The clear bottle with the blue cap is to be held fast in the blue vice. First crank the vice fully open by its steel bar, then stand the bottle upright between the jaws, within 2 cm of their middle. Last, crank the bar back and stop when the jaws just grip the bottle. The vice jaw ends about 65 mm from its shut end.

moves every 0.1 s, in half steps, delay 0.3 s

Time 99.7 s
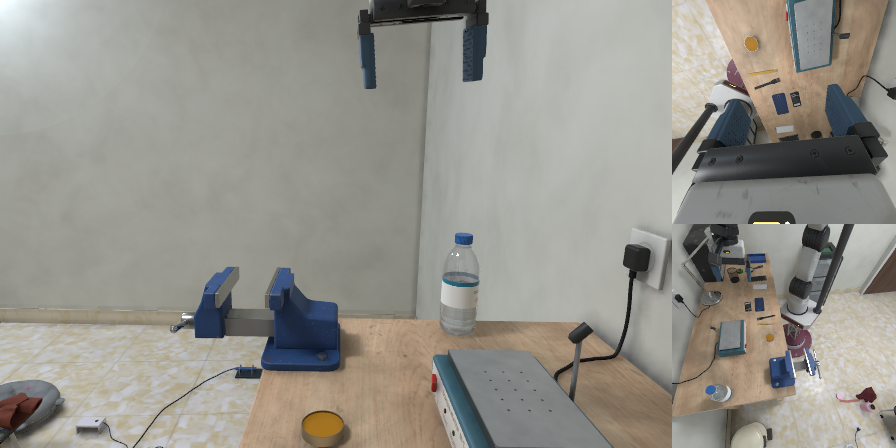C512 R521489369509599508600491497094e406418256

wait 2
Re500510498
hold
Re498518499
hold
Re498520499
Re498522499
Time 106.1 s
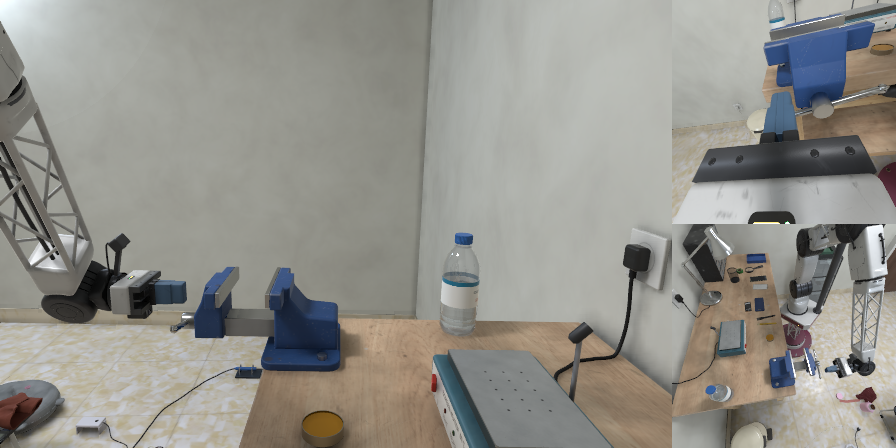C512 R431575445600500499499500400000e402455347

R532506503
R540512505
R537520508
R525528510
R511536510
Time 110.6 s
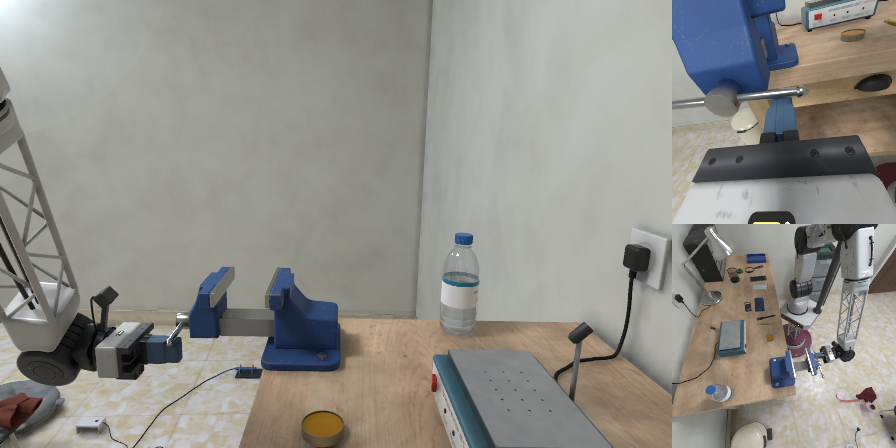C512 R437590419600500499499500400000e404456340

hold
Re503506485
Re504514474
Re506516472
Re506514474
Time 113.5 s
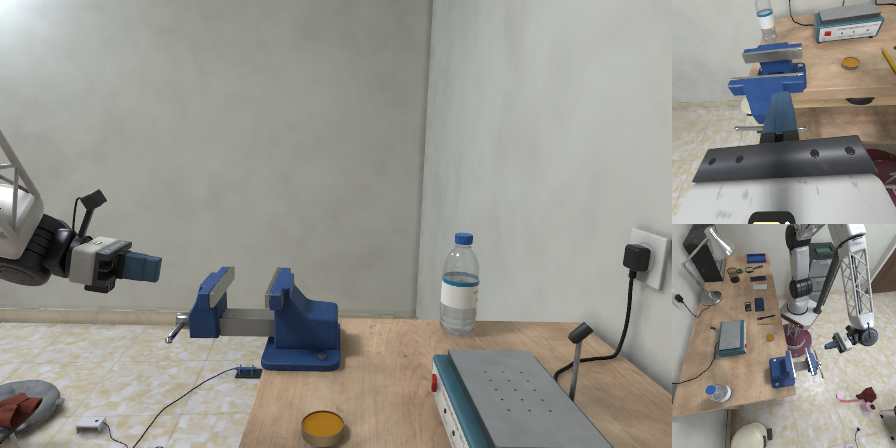C512 R431554421597521508510495401000e412448297

R604476520497490515540e515492470
R606486520497492515540e514496480
R606492522495492515528e512496491
R606494522495492515500
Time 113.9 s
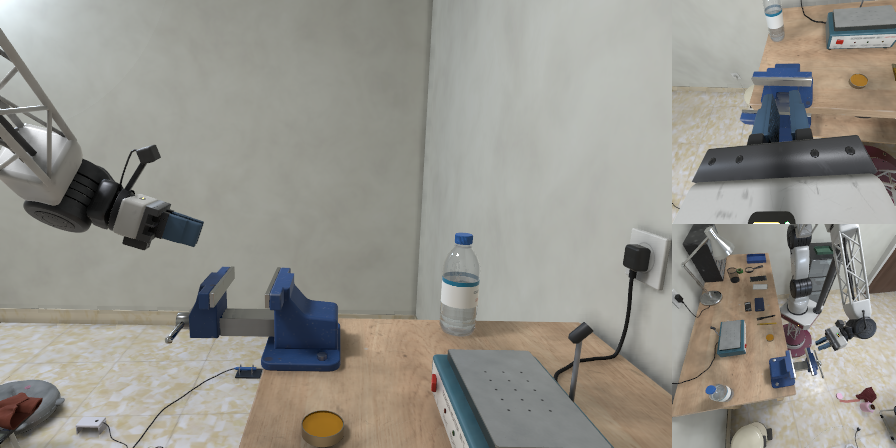C512 R448541425593535514517494402024e417442285

R608496521497492515500
R608496521497492515500
R608496521497492515500
R608496521495492515500
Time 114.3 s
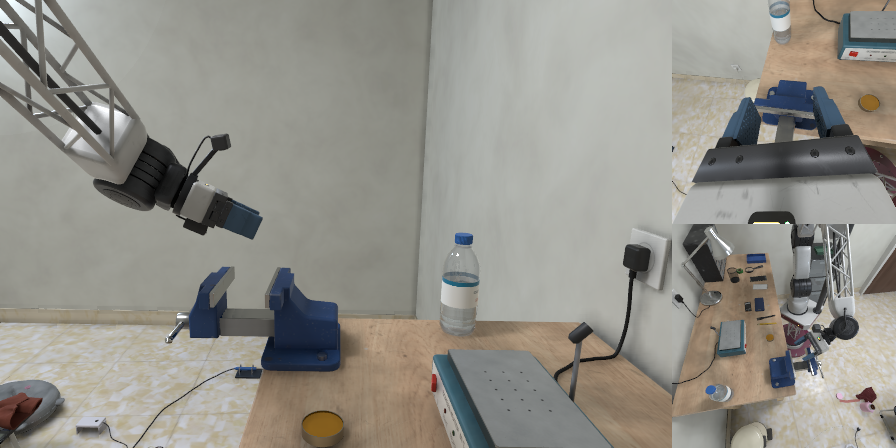C512 R470539429587545518524494403066e419441283

R606496522495492515500
R606496522497492515500
R608496521497492515500
R607496520497492515500
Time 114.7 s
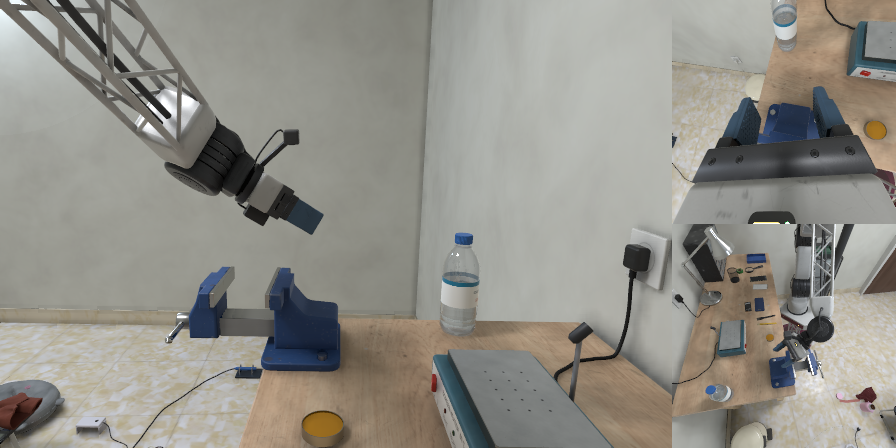C512 R493538434580555522530494405066e423439287

R606496520497492515500
R606496522497492515500
R608496521497492513500
R608496521497492513500e548502546
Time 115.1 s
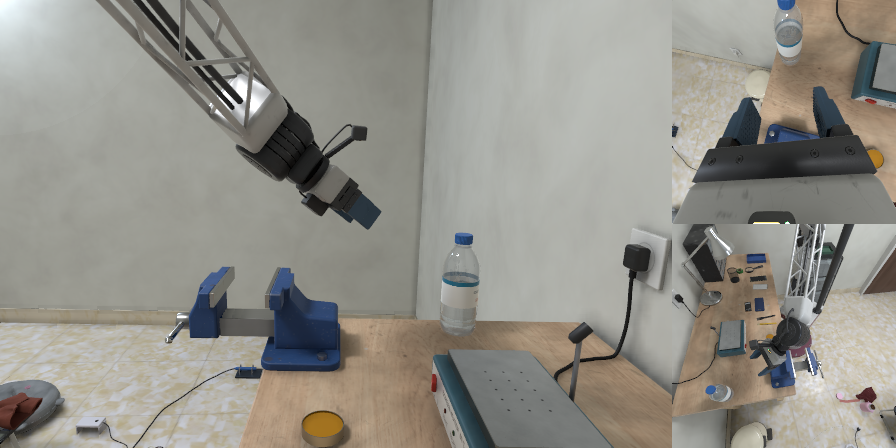C512 R516537438572564525536496407066e429437294

R602502521497494513500
R596508522497494513500
R576518519497492513500
R551522515496494511500
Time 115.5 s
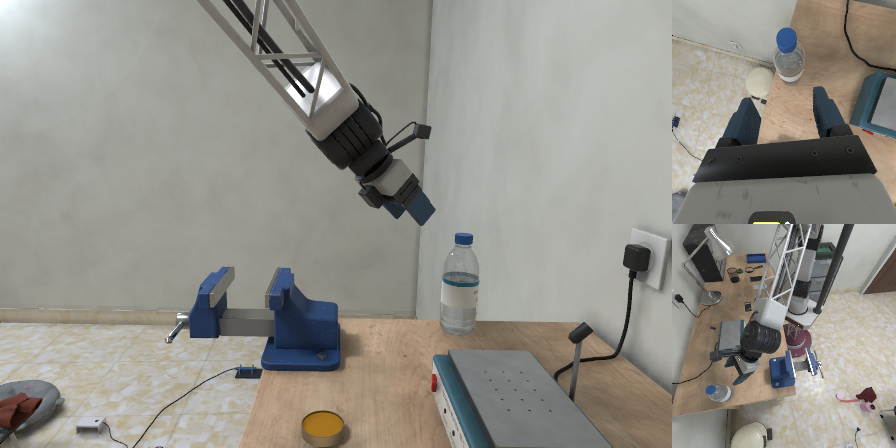C512 R538536443564572527542498409066e438436304

R525516508498496507500
R509506504
hold
hold
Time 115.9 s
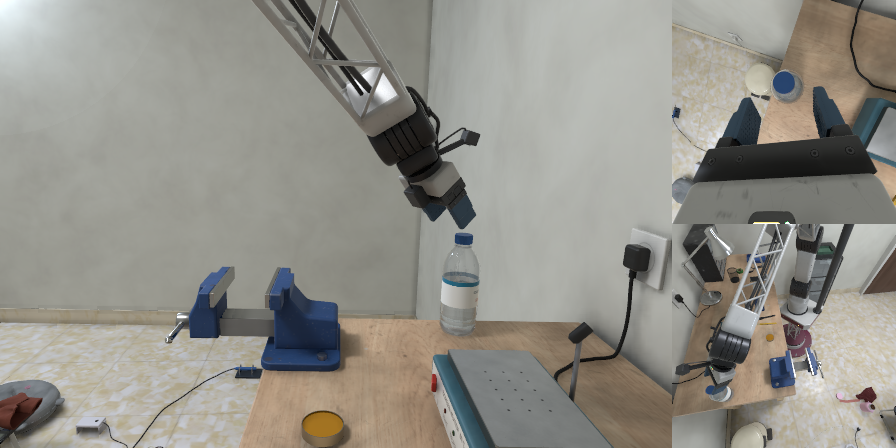C512 R554539446555579528546500411066e448437313

R500502502
R508514506
R517528510
R526538512
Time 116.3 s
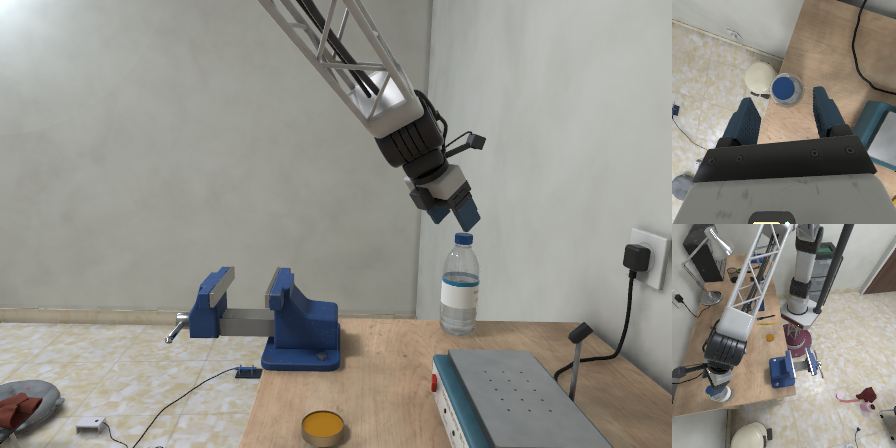C512 R556540447554579528547500412066e449437314

R528542514
R524538513
R517526510
R510514506
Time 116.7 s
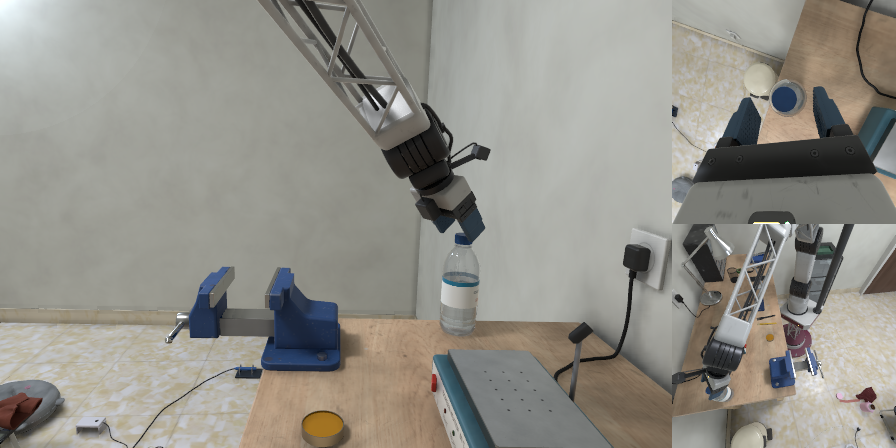C512 R560546449554579528547500412066e452439317

hold
hold
R500498500500500500460
R500500500500500500460
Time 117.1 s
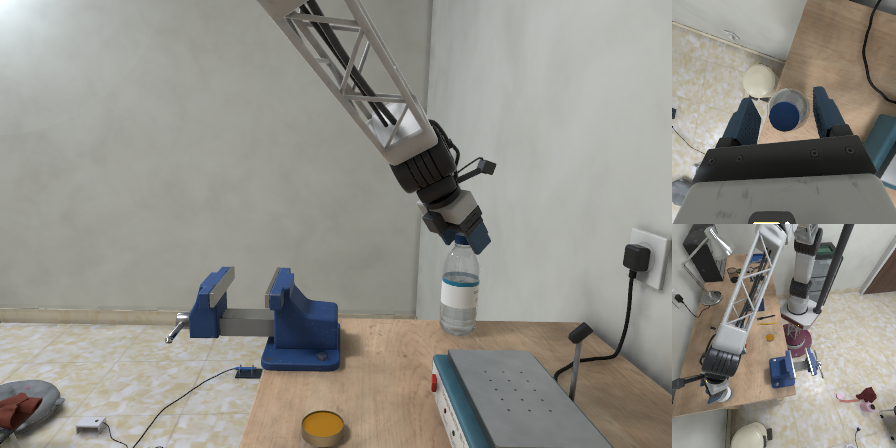C512 R563551451554579528547500412066e456442322

R500500500500500500460
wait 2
R500500500500500500460
R500500500500500500464
hold
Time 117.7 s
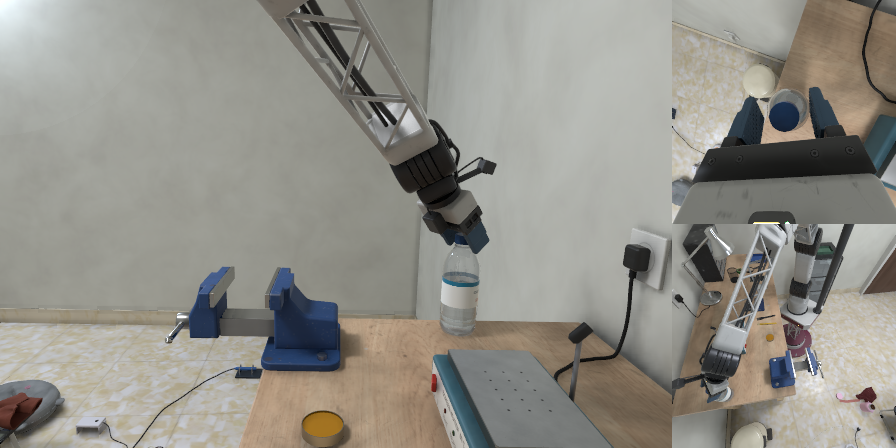C512 R563551451554579528547500412050e456442322

hold
hold
hold
hold
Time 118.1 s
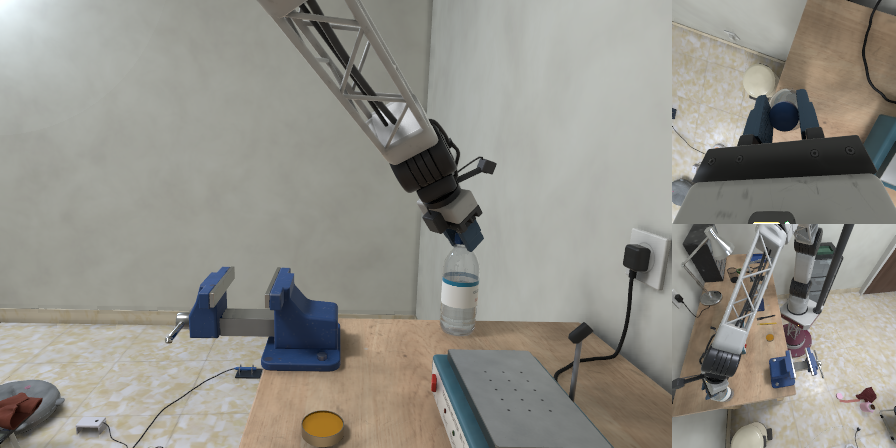C512 R563551451554579528547500412031e456441322

R496480501
R492454500500498500500
R485422497500496500500
R476408493500496500500
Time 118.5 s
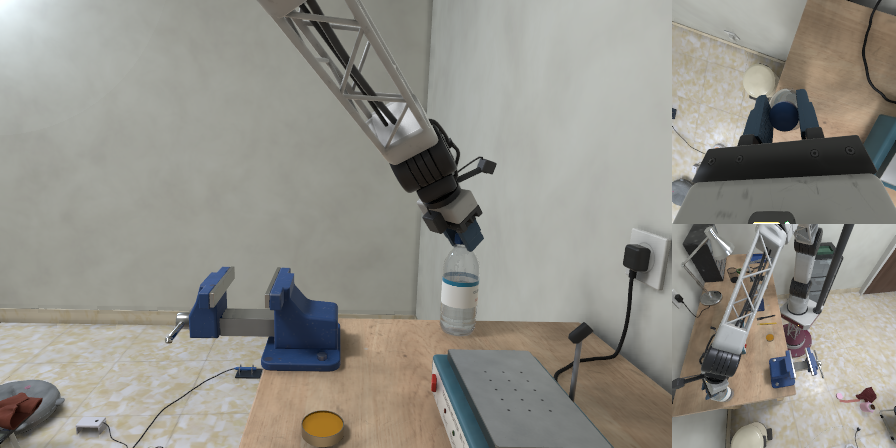C512 R563551451554579528547500412031e456441322

R462402495502496500500
R451406491500494500500
R436416489500494500500
R423430486500494500500
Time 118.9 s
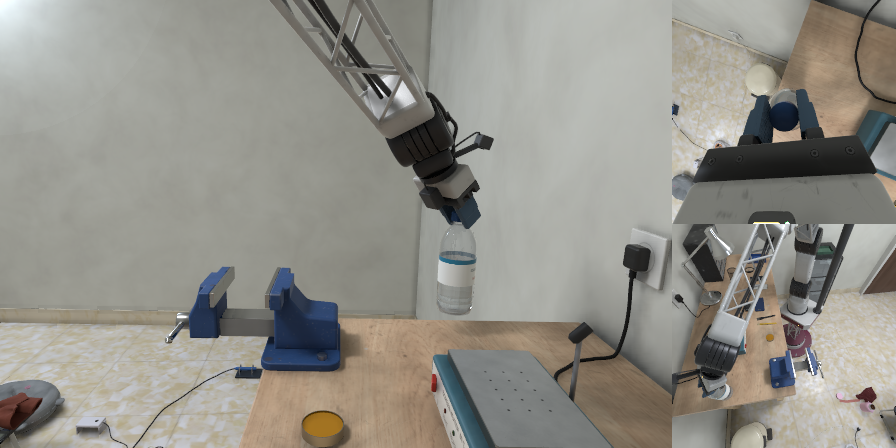C512 R559537450553579529549500413031e451437317

R412444484500494500500
R404458484500494500500
R399474483
R397486482500496502500
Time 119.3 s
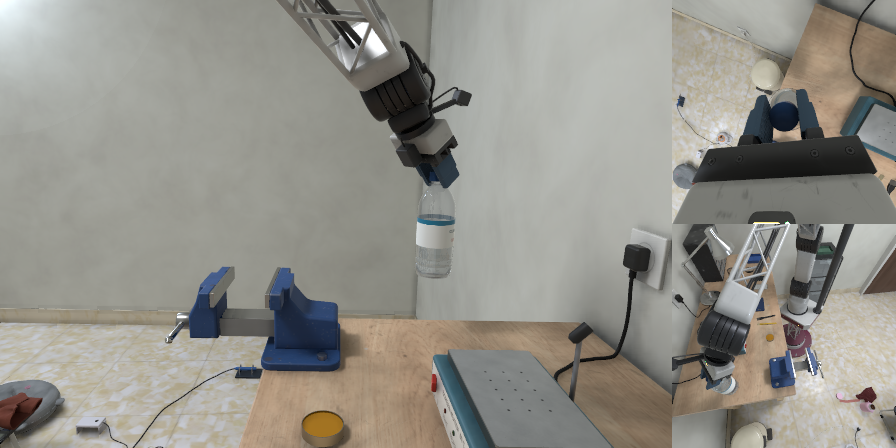C512 R546520448552579532552500415031e442431306

R394494480500494502500
R394496480
R395498482500496500500e465502449
R395496482500496500500
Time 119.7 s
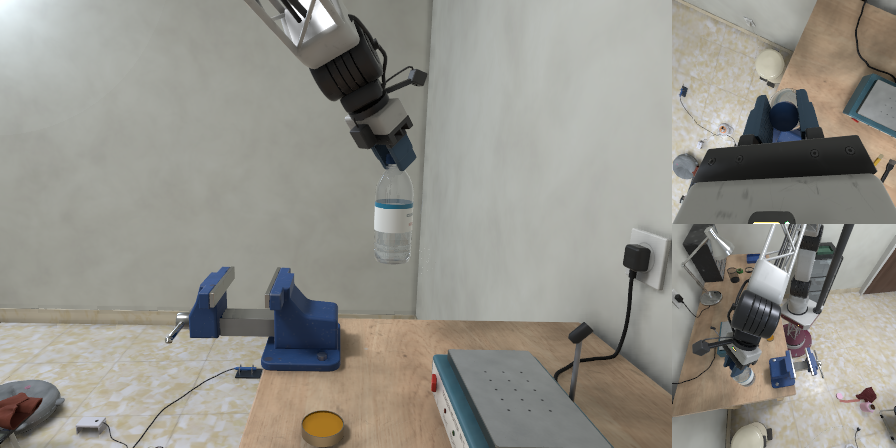C512 R526514444551579534555500416031e432427295

R394498480500494500500
R394498480
R395498482498496500500
R395500482498496500500
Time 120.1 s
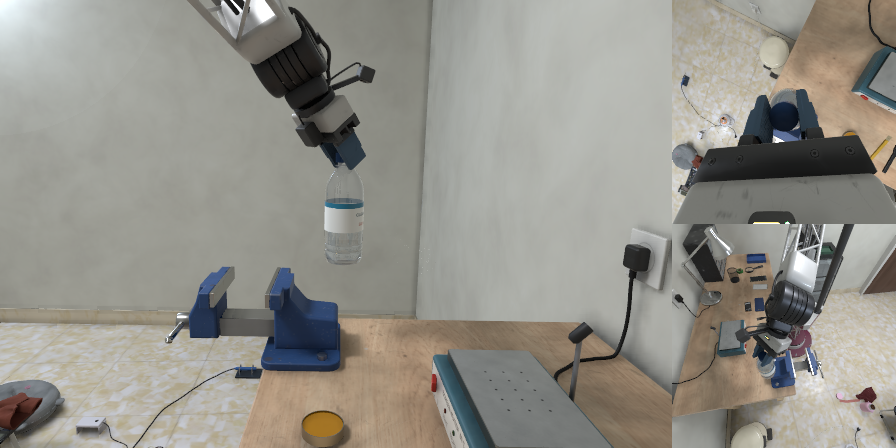C512 R503513441550579535558500418031e425427284

R401506483500496500500
R410510485500496502500
R431512488500496502500
R455510492
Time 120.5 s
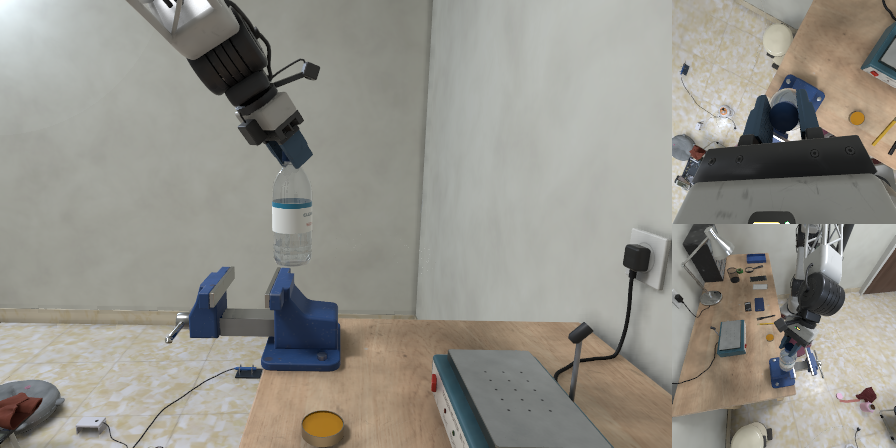C512 R481513436549579536560499420031e420426274

R477506497
hold
R500500500
hold
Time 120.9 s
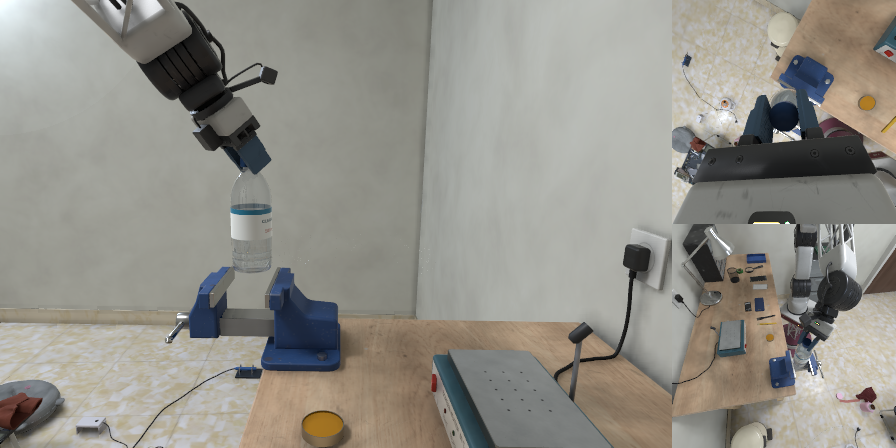C512 R466515434547579538562500422031e419426268

hold
R500518500
R500540500
R500558500
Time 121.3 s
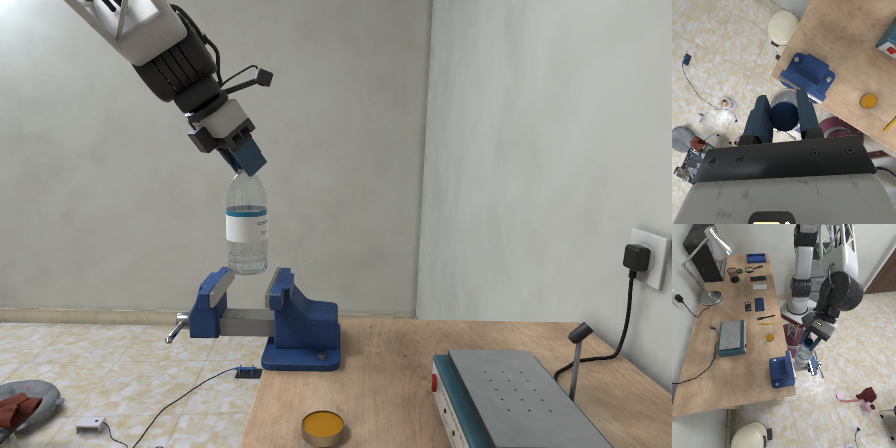C512 R465516434547580538562500422031e419426268

R500560498
R500558498
R500548498
R500536500
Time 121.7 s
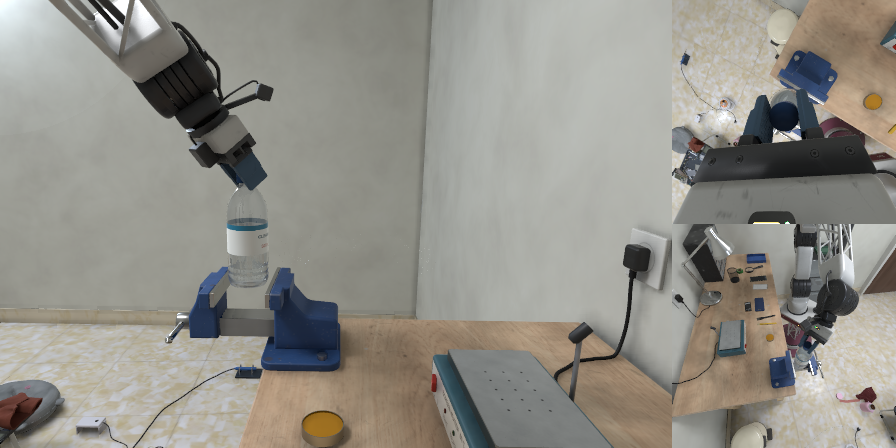C512 R465523434547579538562501422031e419427271

R500522500
R498508500
hold
hold
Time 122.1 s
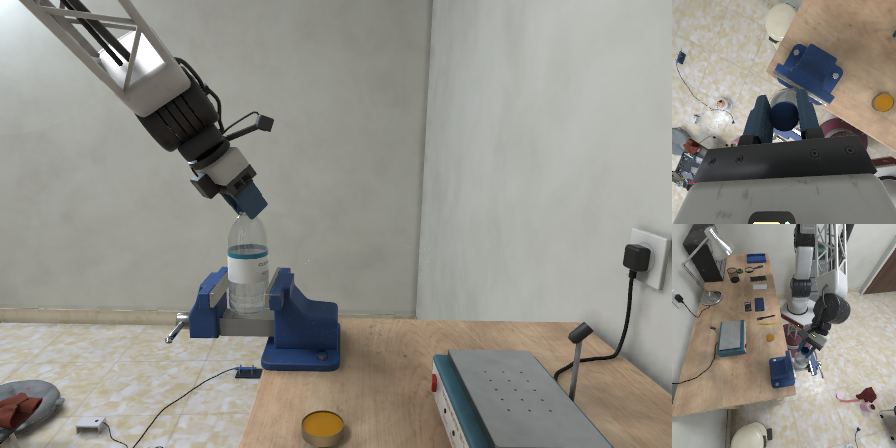C512 R466534434547579538562500422031e420429274

hold
R500498500500500500500
hold
hold
